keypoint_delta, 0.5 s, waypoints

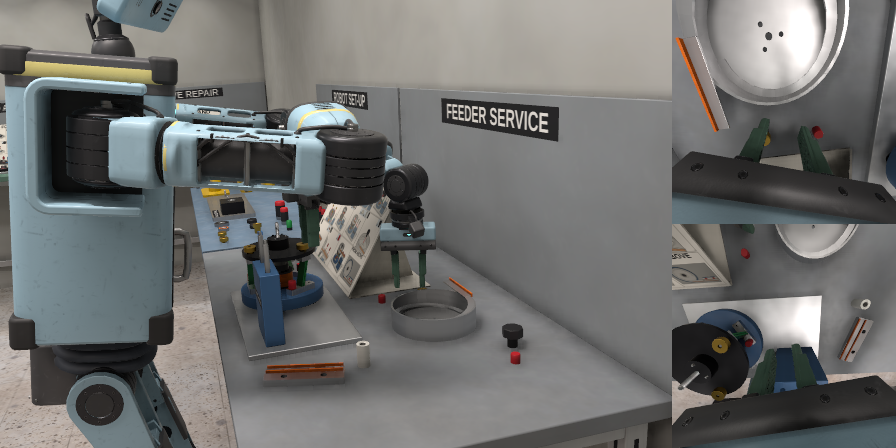R -69 312 1144, -1 100 0, 41 1 -91, 23. L 125 443 1240, 0 100 0, -99 0 12, 41. Base. Camera 494, -2 24 97, 100 6 0

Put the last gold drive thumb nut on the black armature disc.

R500500500 L529508522504499531504499531
